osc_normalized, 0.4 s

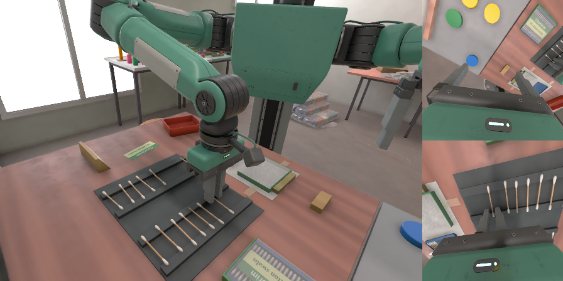R 603 -45 24, 1 0 -100, 91 -42 1, 13. L 598 258 212, 0 0 -100, 0 -100 0, 110. Camera 946 56 351, -83 -28 -49, -35 94 6

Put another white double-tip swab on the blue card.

[0.002, 0.000, -0.003, -0.002, 0.003, 0.000, 0.86, 0.000, 0.000, 0.000, 0.000, 0.000, 0.000, -1.00]
